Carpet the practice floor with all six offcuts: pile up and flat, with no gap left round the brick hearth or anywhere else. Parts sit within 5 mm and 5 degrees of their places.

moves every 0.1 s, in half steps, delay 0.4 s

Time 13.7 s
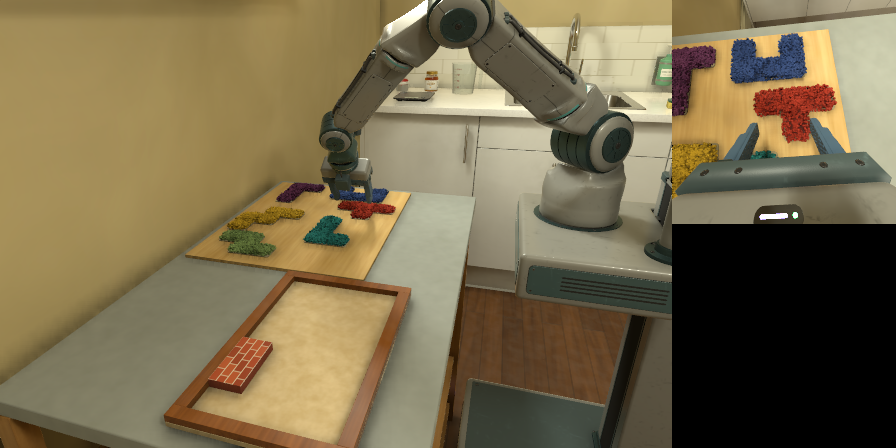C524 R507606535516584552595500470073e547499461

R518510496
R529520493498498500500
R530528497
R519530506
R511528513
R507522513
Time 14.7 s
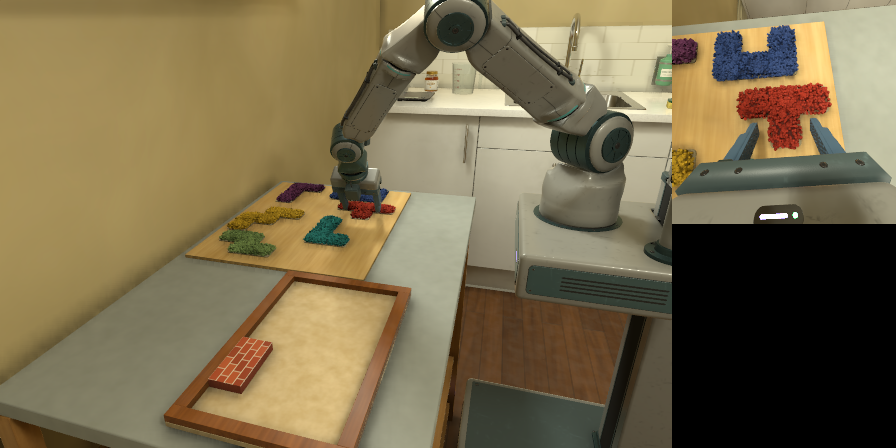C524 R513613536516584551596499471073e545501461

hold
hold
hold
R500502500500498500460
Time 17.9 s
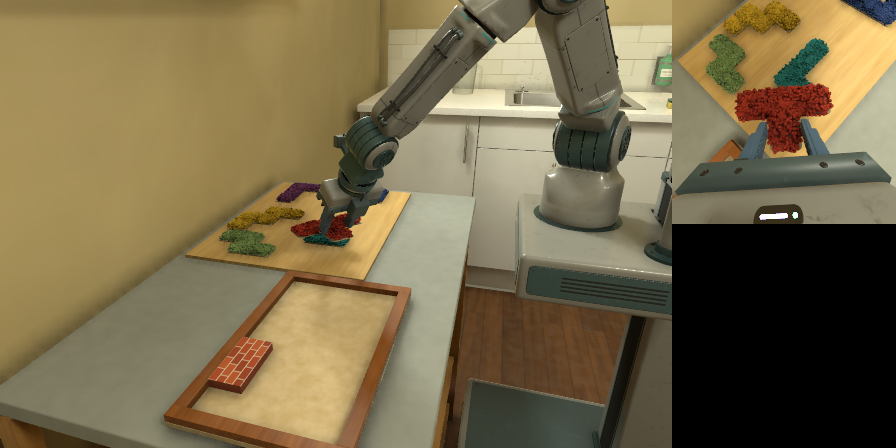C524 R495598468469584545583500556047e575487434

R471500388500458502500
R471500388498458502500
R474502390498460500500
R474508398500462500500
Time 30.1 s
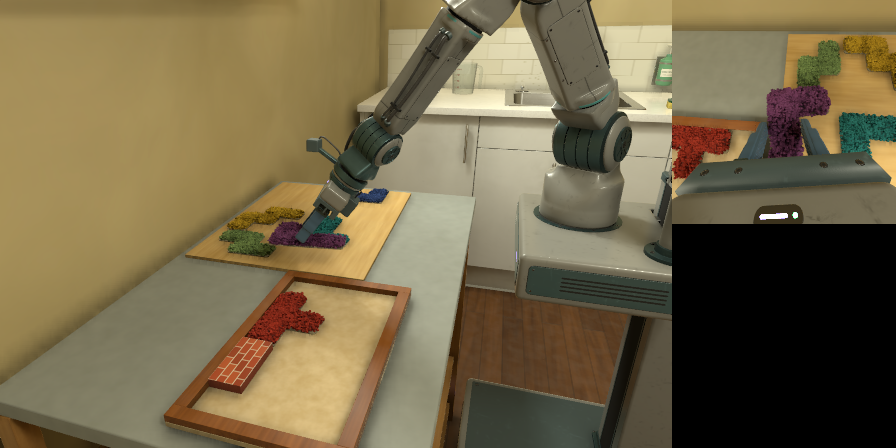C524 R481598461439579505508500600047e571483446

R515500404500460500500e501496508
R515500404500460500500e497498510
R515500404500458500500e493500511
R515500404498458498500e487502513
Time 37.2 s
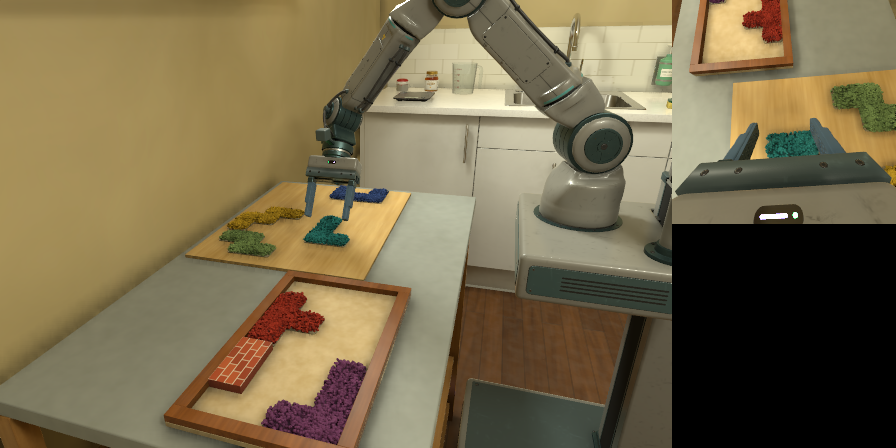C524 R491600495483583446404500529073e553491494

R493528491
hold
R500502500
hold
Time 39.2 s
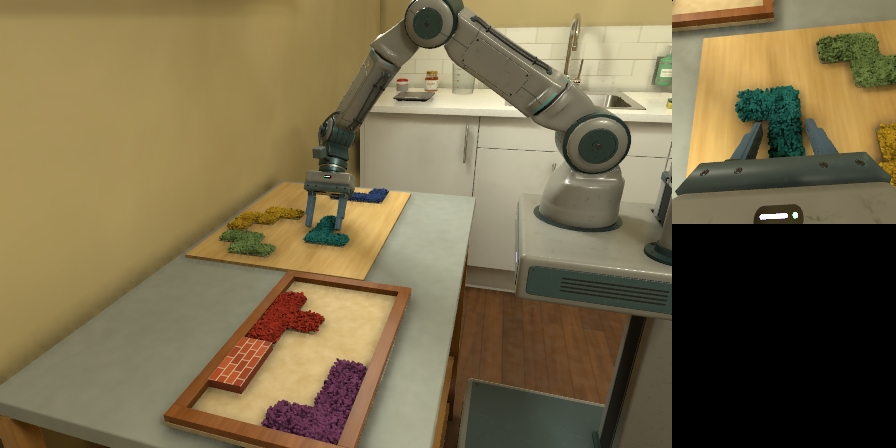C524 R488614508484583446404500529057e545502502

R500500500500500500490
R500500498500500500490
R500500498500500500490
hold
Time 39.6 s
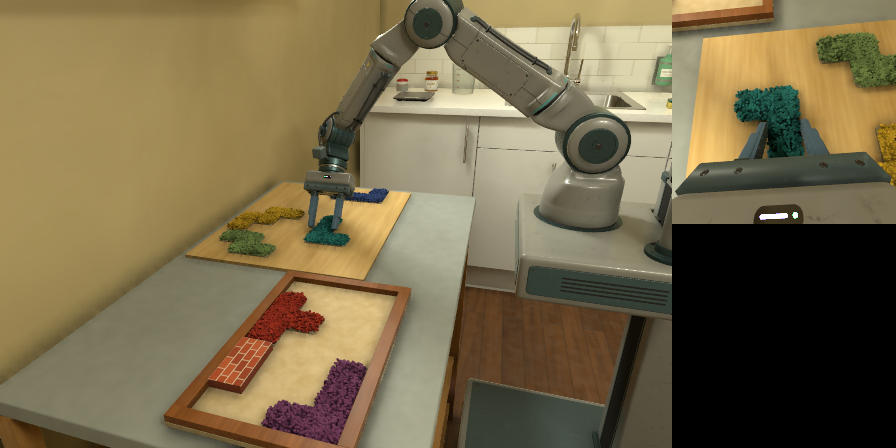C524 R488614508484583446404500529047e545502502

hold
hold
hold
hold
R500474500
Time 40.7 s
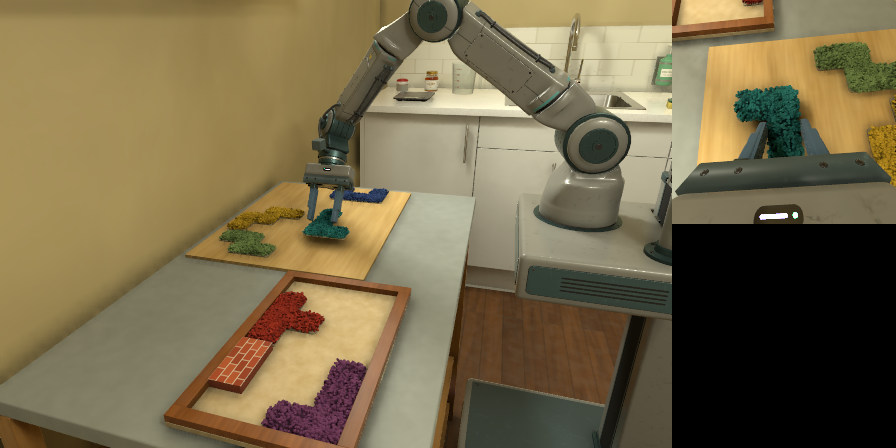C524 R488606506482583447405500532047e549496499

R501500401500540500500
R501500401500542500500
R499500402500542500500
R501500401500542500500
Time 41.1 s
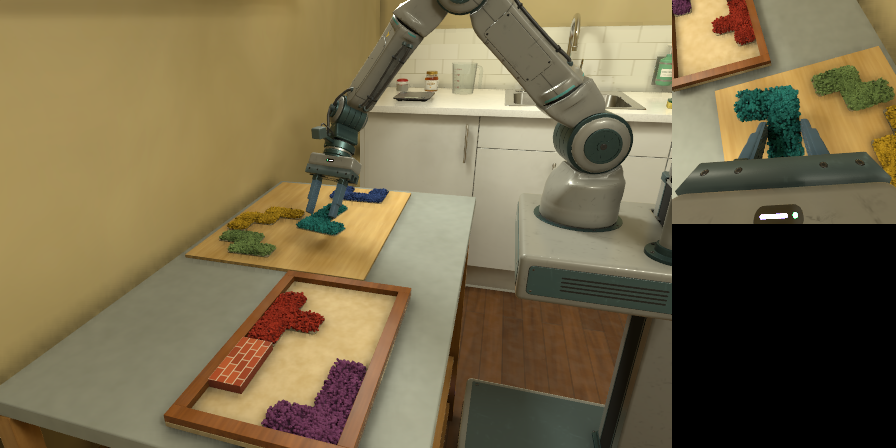C524 R488600488469583453416500555047e557485488

R501498401500540500500
R501498401500540500500
R501500401500540500500
R503500401500542500500
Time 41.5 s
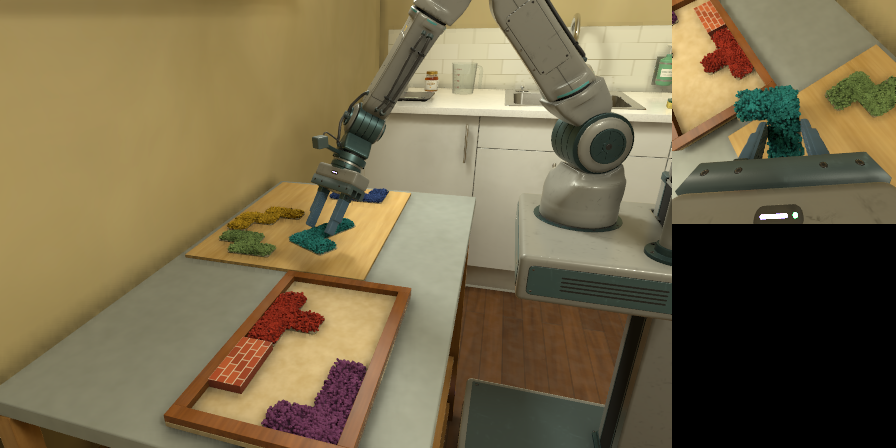C524 R488600468457583464436500577047e564480478

R503498401500542500500
R503498399500540500500
R501498400500540500500
R501498401500542500500
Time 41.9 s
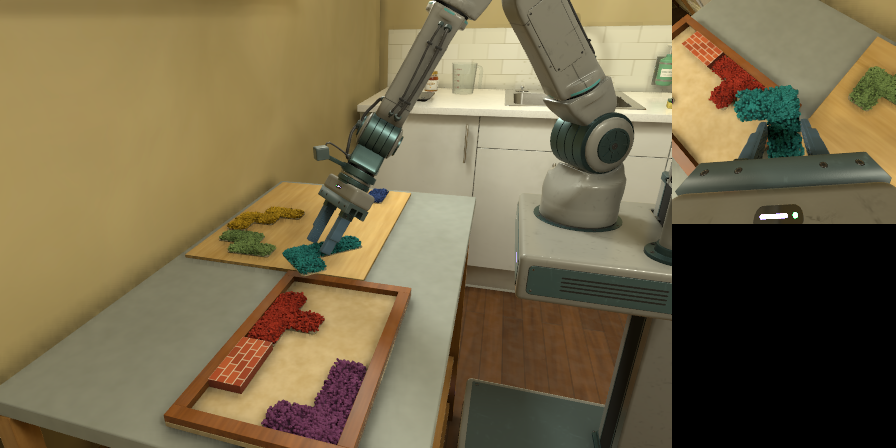C524 R488600449449583478460500592047e568479465

R501498401500542500500
R503500401500542502500
R503500401500542502500e534544410
R503502401500540500500
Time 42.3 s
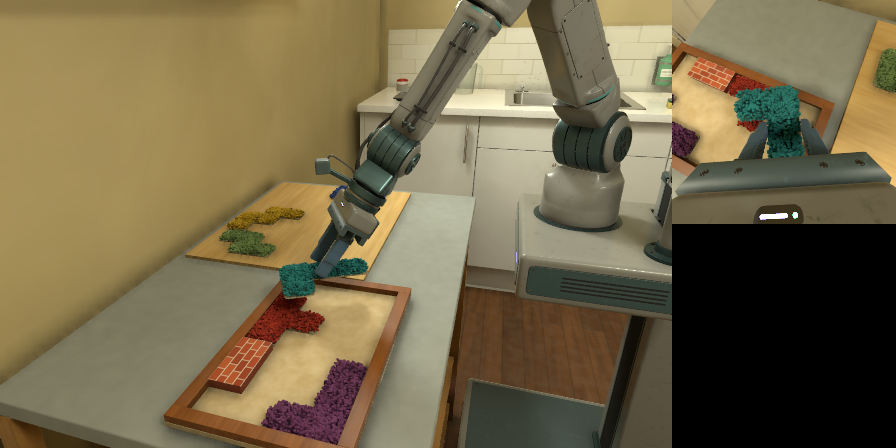C524 R489600429445583494488499599047e576482442

R502508411500536500500
R502524438500526500500
R501532468500514502500
R499526492
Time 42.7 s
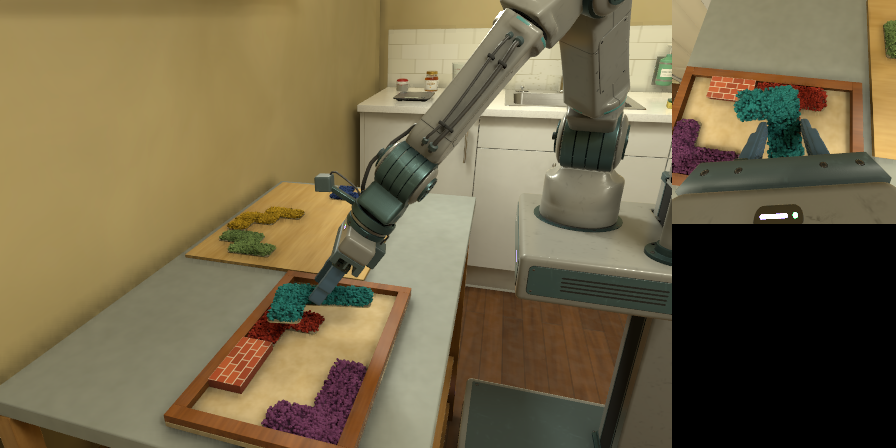C524 R490600409445583510517499599047e582491424

hold
R500502500
hold
hold
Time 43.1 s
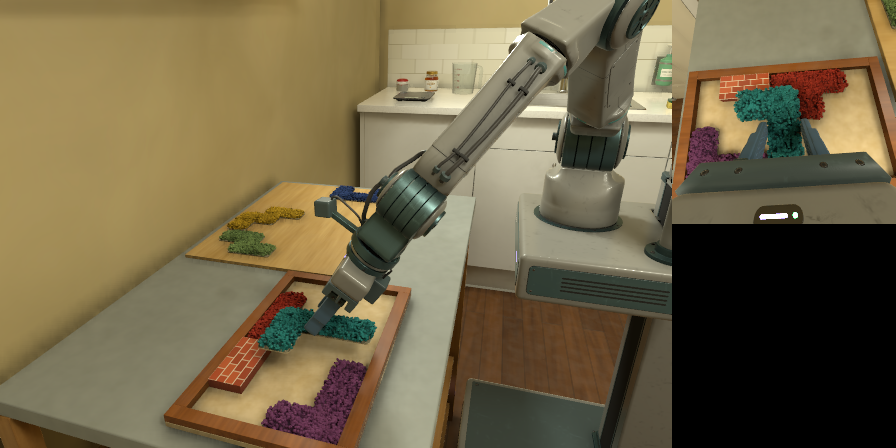C524 R490605400447583517530499596047e583499415

R502508502
R504518504
R504522504
R502520500
R500518498
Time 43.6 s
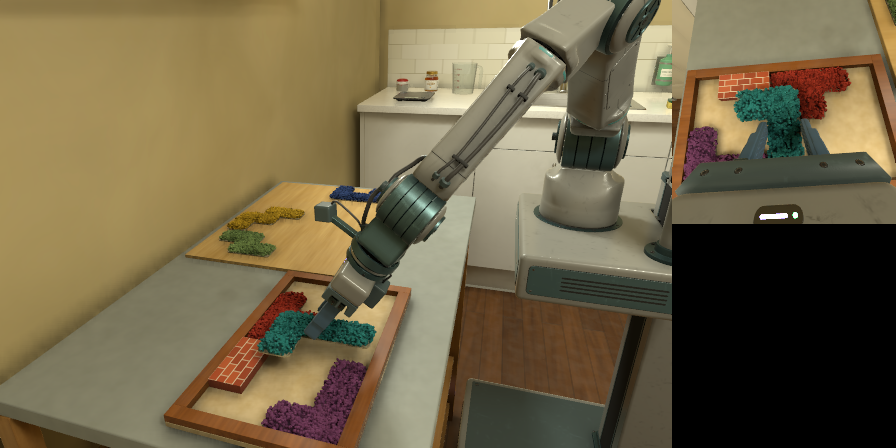C524 R490606400447583517529499596047e582499415

R500518498
R500516500
R500514502
R500510502
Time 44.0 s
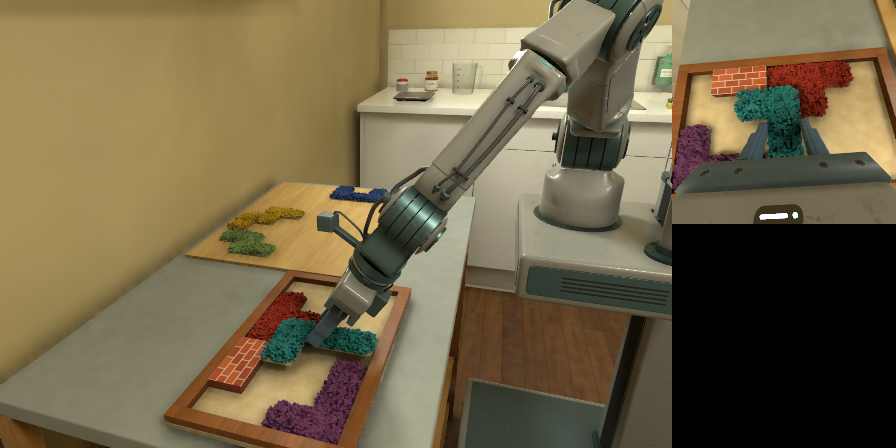C524 R490610400447583517529499596047e582502413

R500508500
R500504500
hold
R500502500500502500500
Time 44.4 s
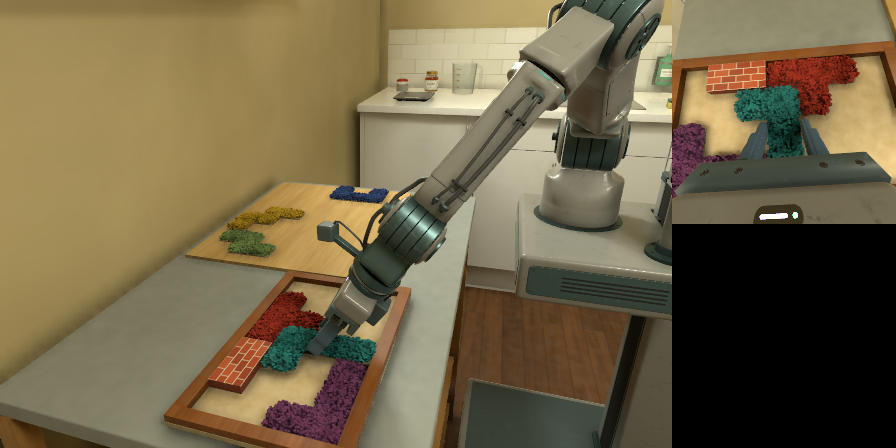C524 R490613400447583517529499596047e582504412

hold
hold
hold
R500502502500500500511
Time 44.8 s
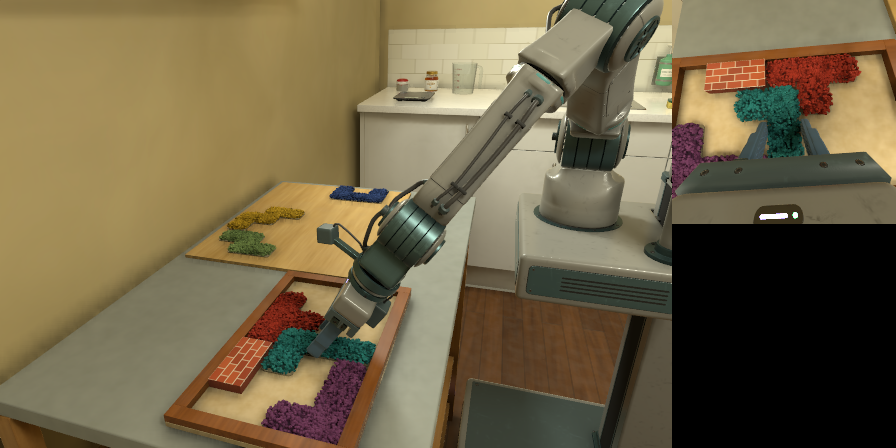C524 R490613400447583517529499596047e581504412

hold
hold
R500498500
R500486500
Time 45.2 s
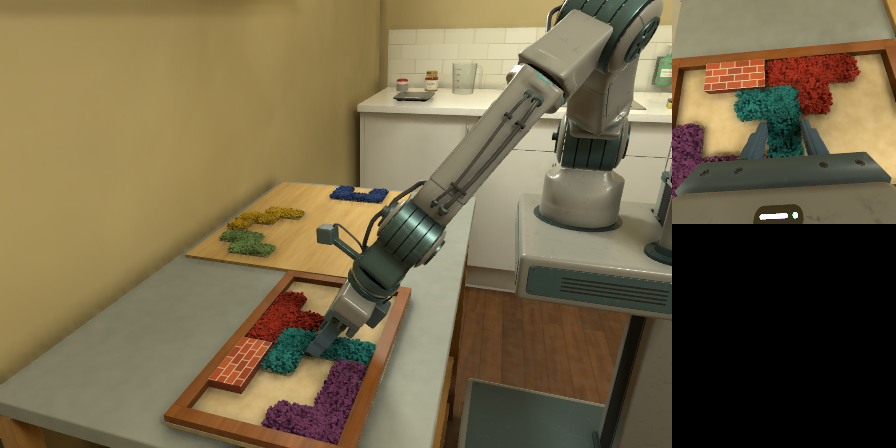C524 R490613400447583518530499595058e581504412

R500466502
R496444516500506500540
R488428541500514500540
R480438568500524500537
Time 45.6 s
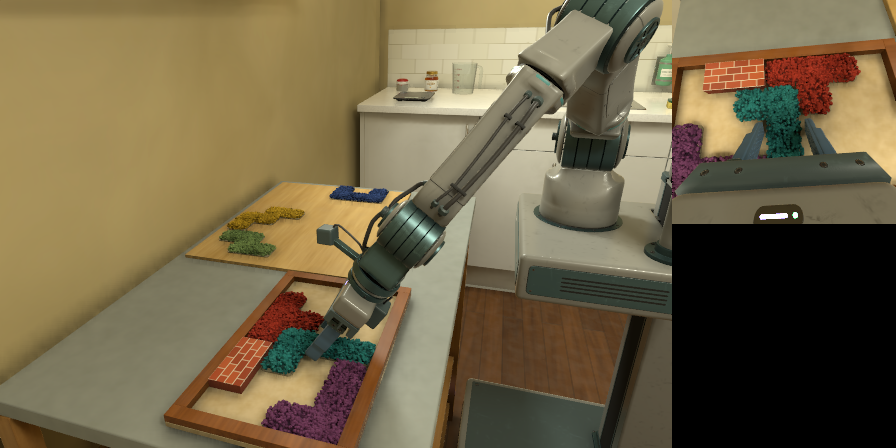C524 R490613400447583518530499595058e581504412

R476464591500534500500
R472490603500538500500
R470500607500540502500
R472500607500540502500
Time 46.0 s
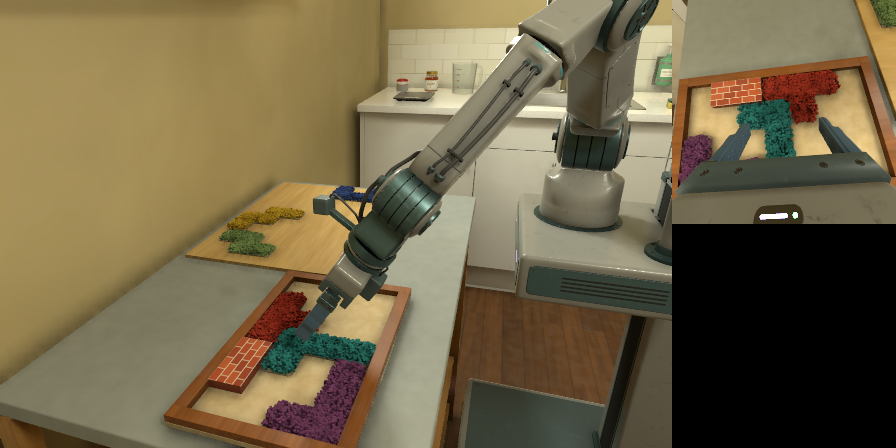C524 R488601408449583522538499592110e582496418

R472500605500540500500
R472500605500538500500
R472500607502538500500
R474498605502538502500
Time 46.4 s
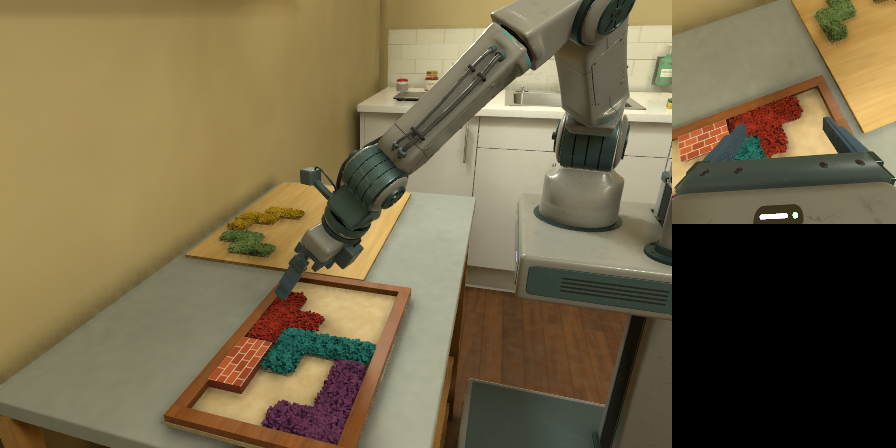C524 R482599429456583535562499579110e576497421

R472500605502538502500
R472500607500540502500
R472500605500540500500
R472500605500538500500
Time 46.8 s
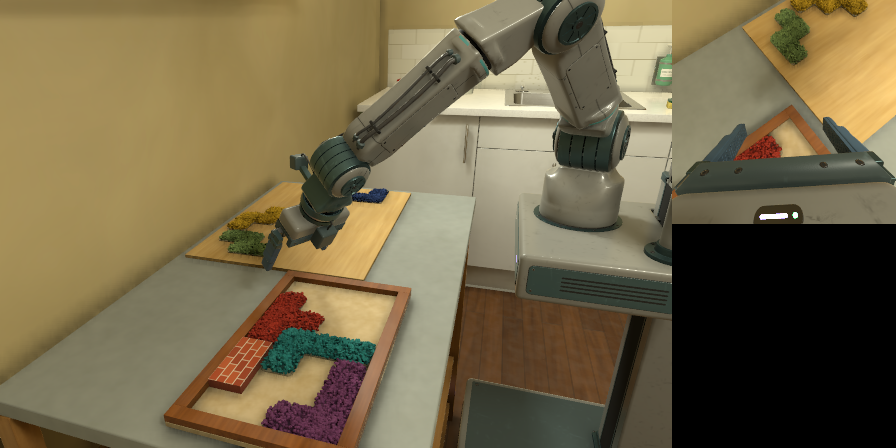C524 R477599450467582546581499559110e567500425

R472500605502538500500
R472500605502538500500
R474500605500540502500
R474500607500540502500
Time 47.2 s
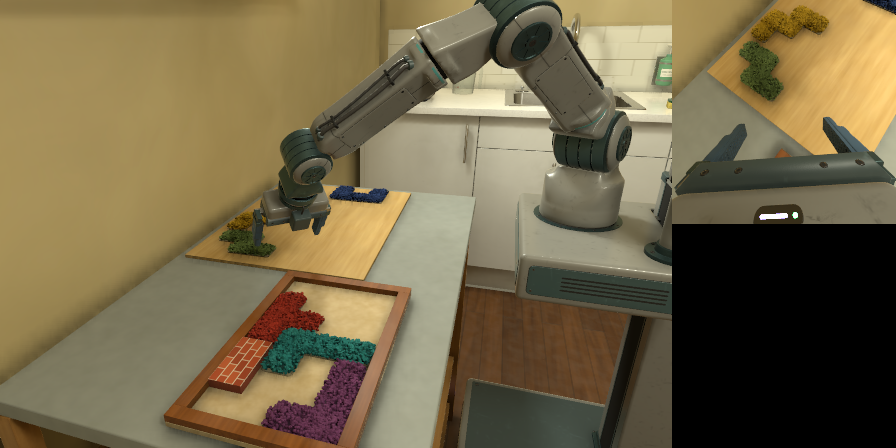C524 R471600471481582554594499535110e556505432

R474500605502538500500
R472500603502538500500
R472500603502538500500
R476504603500536502500
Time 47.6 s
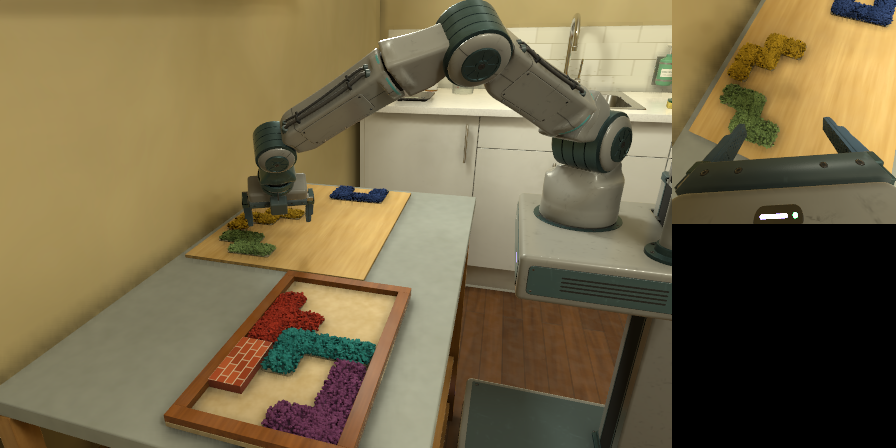C524 R465599492496582558600500507110e545513442

R481516600500532500500
R490524583500524500500
R497530557502514500500
R502524526
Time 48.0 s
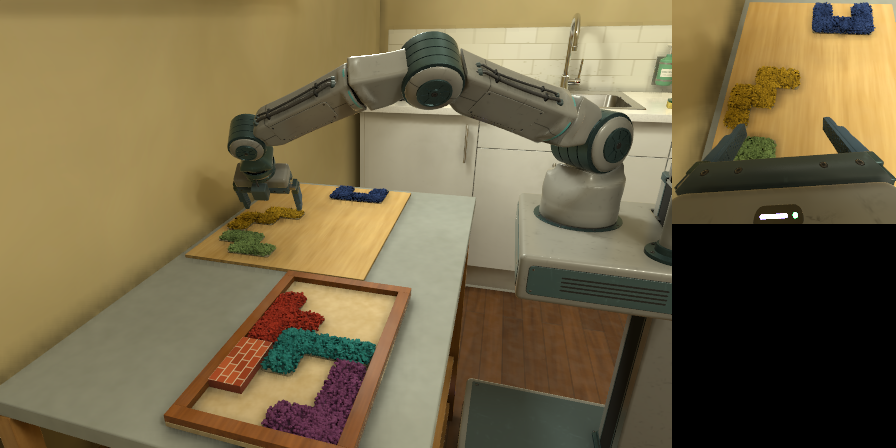C524 R459600513512581558598499481110e533525457

R501514510
hold
hold
hold
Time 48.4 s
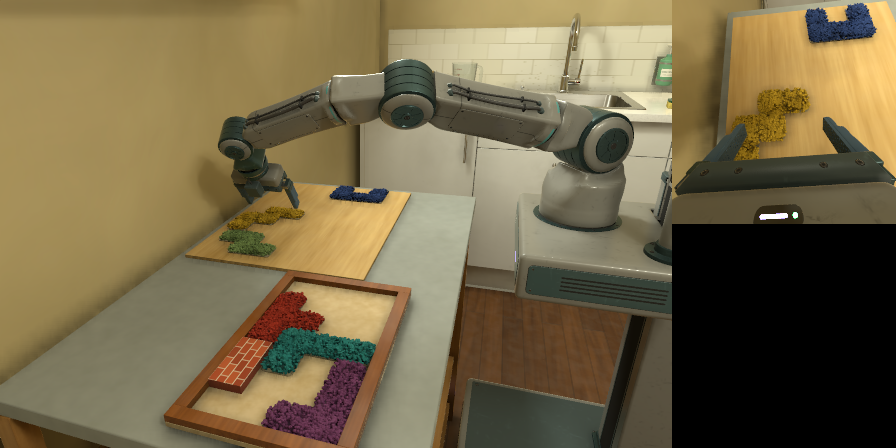C524 R458605525519580556595499469110e528534468

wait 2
R508506521
R516514543
R521524556
R519528550
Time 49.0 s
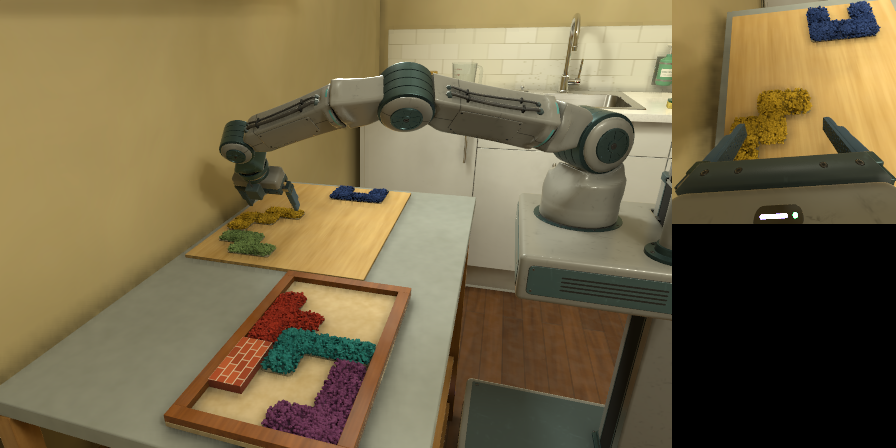C524 R458605526519580556595500469110e528534468

R514526537
R508522523
hold
hold
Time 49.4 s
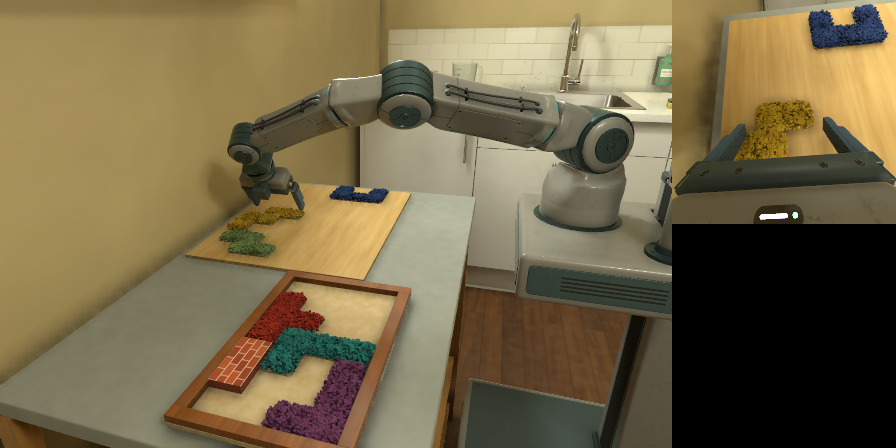C524 R462610535519580556595500469110e528534471

R500500498
R500500500500500500497
R500502500
R500500502500500500496
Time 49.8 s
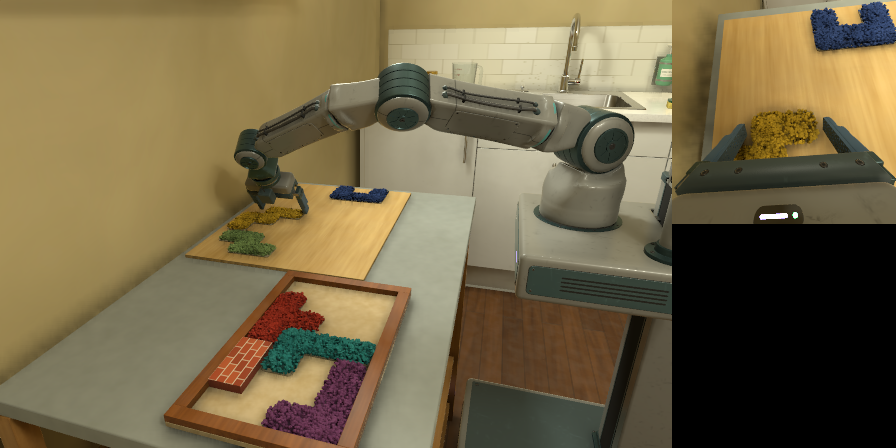C524 R463612538518580556595500469110e527535472

hold
R500500500500500500460
R500500500500500500460
R500500500500500500490
R500500500500500500490
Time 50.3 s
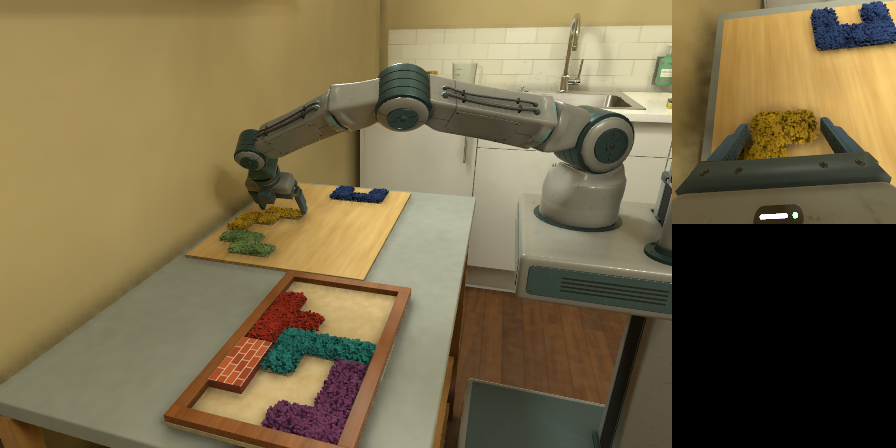C524 R463613538519580556595500469103e527535472

R500500500500500500490
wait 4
R500476500
R502450496500496500500
R500430478500488500500
R500432456500476500500
R498454438500466500500
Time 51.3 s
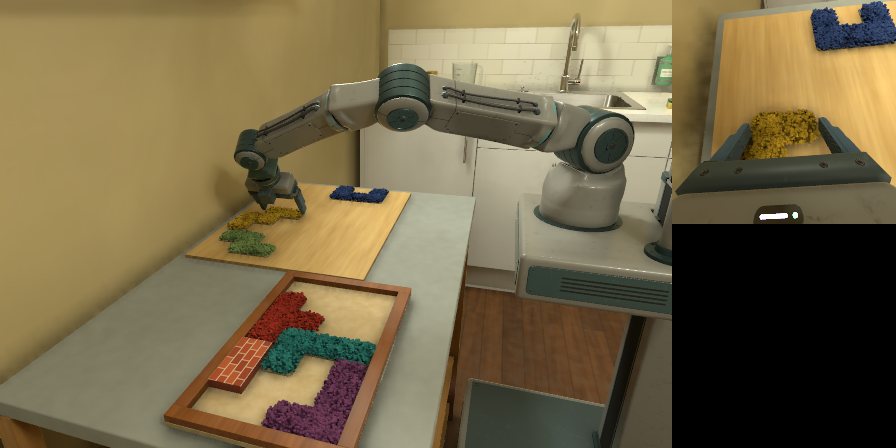C524 R463612538519580556595499469097e527534472

R499480430500462500500
R497498426500460500500
R497500426500460500500
R499498426500460500500
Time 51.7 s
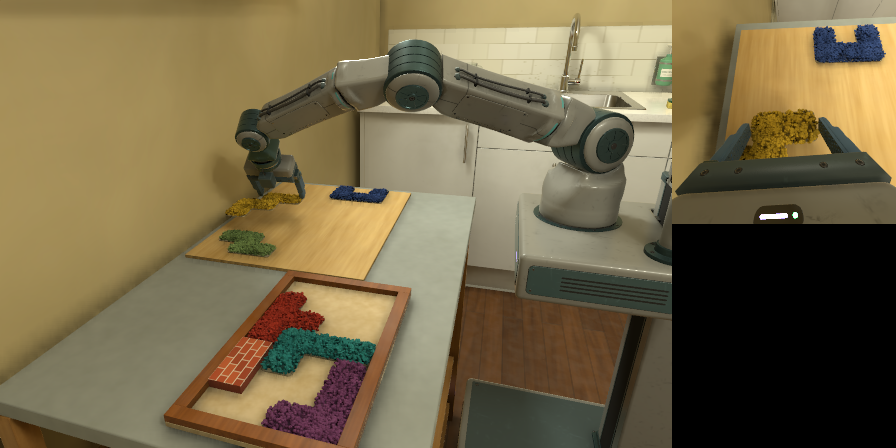C524 R462599531510581558599500484097e533521465

R499500426500460500500
R497500424500460500500
R497500426500460500500
R499498426500460500500
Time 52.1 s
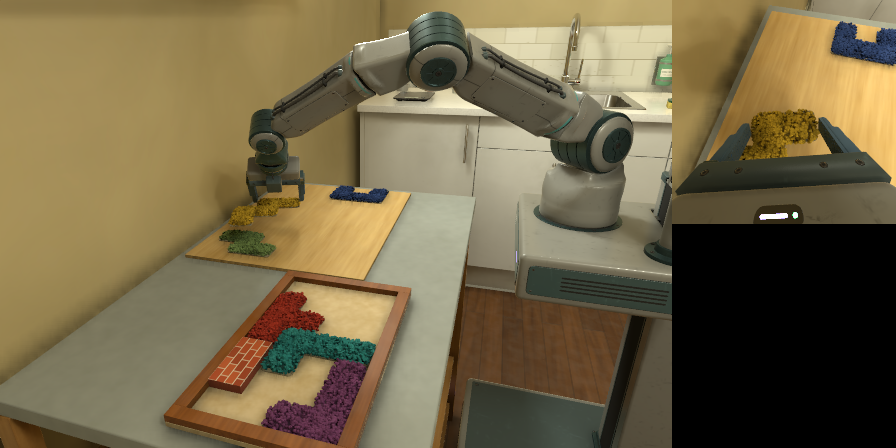C524 R462599516493581559599500512097e540512454

R499500426500460500500
R499500424500460500500
R499500424498460500500
R499500424498460500500
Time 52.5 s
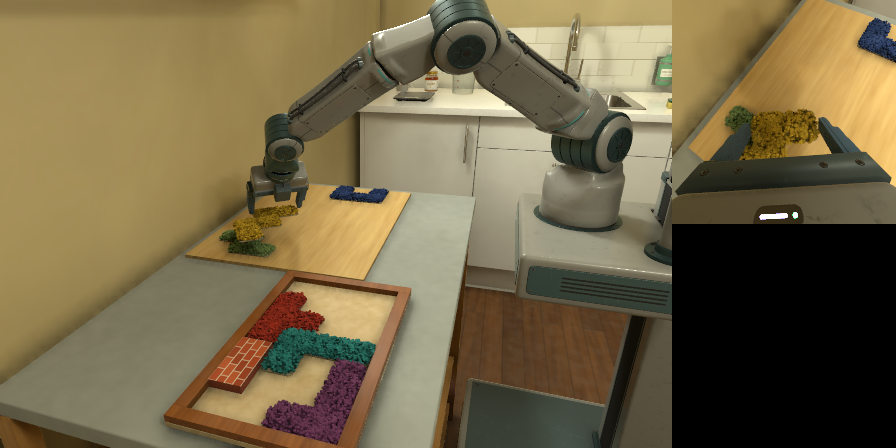C524 R462599501477580555592500540097e547506447

R499498426500460500500
R499500424500458500500
R499498422500458500500
R499500422500460500500
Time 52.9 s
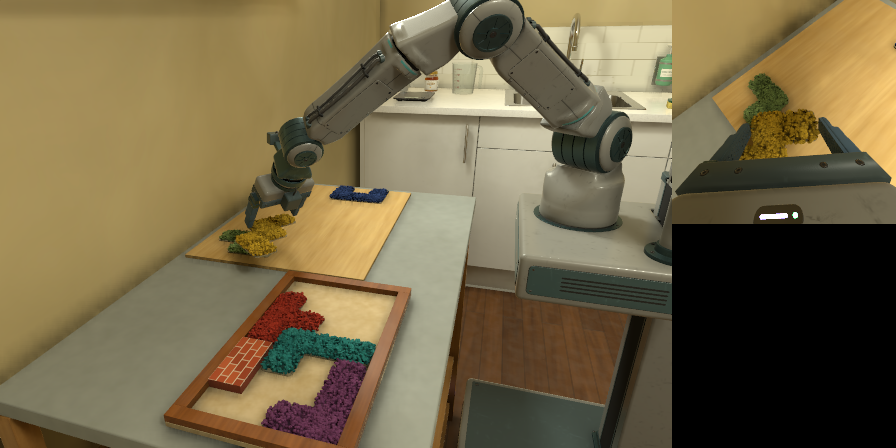C524 R462599485462581545577500564097e553500443

R499500424500460500500
R499500424498460500500
R501498426498460500500
R501500424500460500500
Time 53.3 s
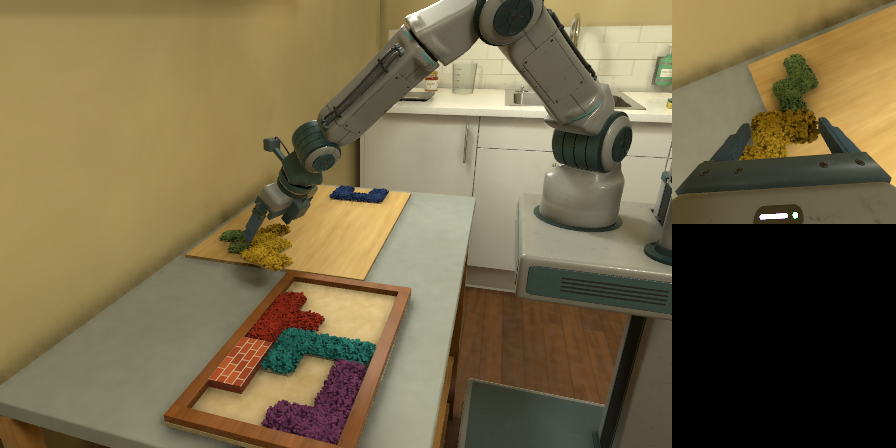C524 R461599469451581533555500583097e558496441

R501500424500458500500
R501500424500458500500
R501498426500460500500
R501500424500460500500
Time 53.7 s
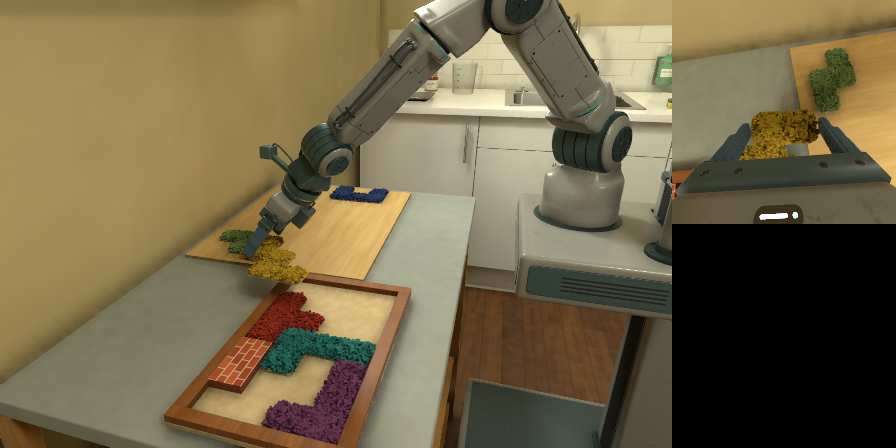C524 R461599454443581518530500596097e560493443

R501500424500460500500
R499500426498460500500
R501500424498458498500
R501500426500458498500
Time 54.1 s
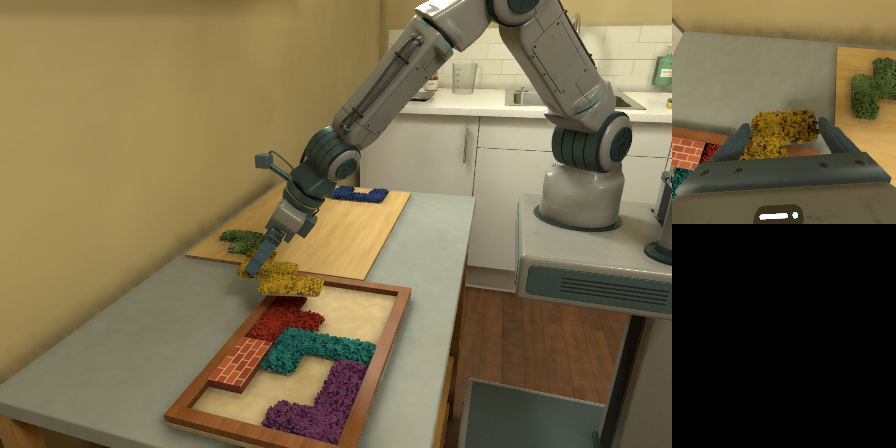C524 R462599438441581501501499600097e560491447

R501500426500460500500
R501500424500460500500
R503500423498460500500
R503500425498458500500
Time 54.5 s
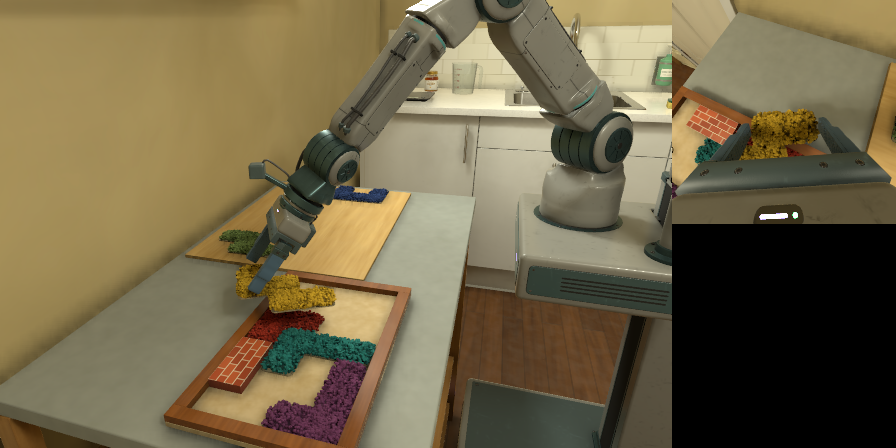C524 R462599423443581484473500596097e555492455

R503500423498458500500
R503502423500460498500
R503502423500460498500
R503500423500460500500
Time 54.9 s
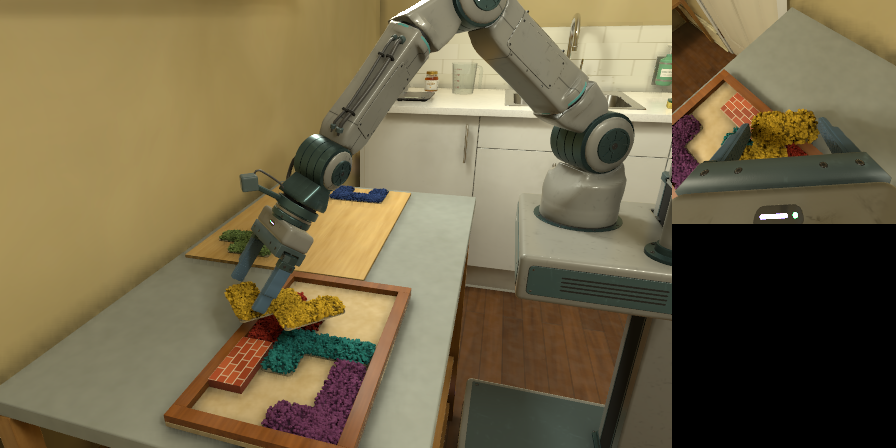C524 R462599407450581469447499585097e548496464

R503500425500458500500
R503500423498458500500
R503500425498460500500
R505502425498460500500
